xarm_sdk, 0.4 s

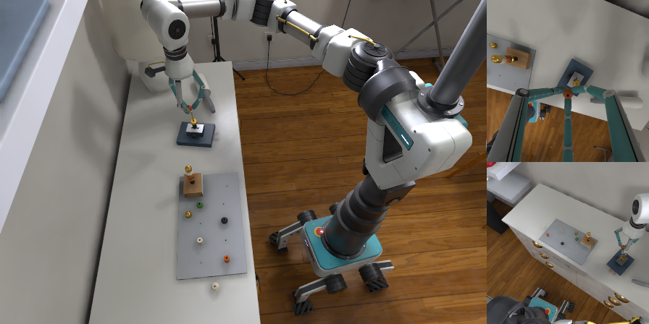R 530 -377 983, 0 0 -100, -37 -93 0, 16, tips 0 -14 198, 12 8 199, -13 8 199. Camera 533 337 1689, -14 -54 -83, -96 26 -1
arm.set_servo_cartesian([529.8, -376.7, 982.7, 180.0, 0.0, -21.9])
arm.set_gripper_position(76)
arm.move_thumb(0.0, -13.9, 198.4)
arm.move_index(11.9, 7.5, 198.8)
arm.move_middle(-12.6, 7.5, 198.9)

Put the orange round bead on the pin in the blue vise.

arm.set_servo_cartesian([523.7, -405.7, 983.0, 179.7, 0.0, -21.9])
arm.set_gripper_position(6)
arm.move_thumb(0.0, -5.5, 195.9)
arm.move_index(-1.1, 1.4, 193.8)
arm.move_middle(1.4, -0.5, 193.9)
